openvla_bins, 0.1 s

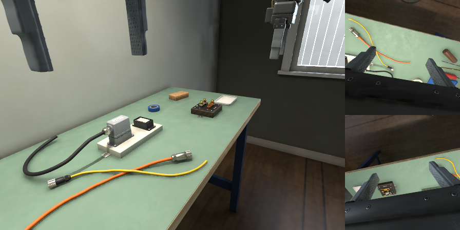R 300 -179 550, 1 92 40, -54 34 -77, 110. L -77 -69 204, 4 92 39, -55 35 -76, 110. Camera 370, -4 -92 -39

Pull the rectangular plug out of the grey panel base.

127 129 128 130 118 136 255 128 128 128 128 128 128 255
